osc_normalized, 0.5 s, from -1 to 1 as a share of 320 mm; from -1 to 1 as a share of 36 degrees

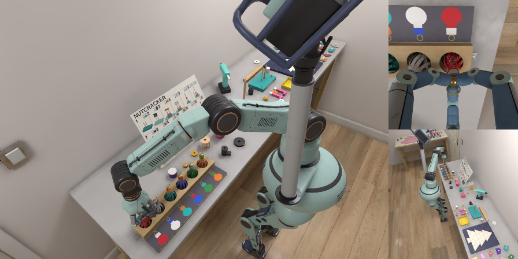R 297 590 102, 0 1 -100, 50 87 1, 8, tips 0 -11 132, 11 6 131, -10 5 132. Base. Camera -176 768 970, 49 -52 -70, -77 -64 -6

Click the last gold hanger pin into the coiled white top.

[0.001, 0.001, -0.021, 0.000, 0.000, 0.000, 1.00, 0.000, 0.000, 0.000, 0.000, 0.000, 0.000, 0.000, 0.000, 0.000, 0.000, 0.000, 0.000]
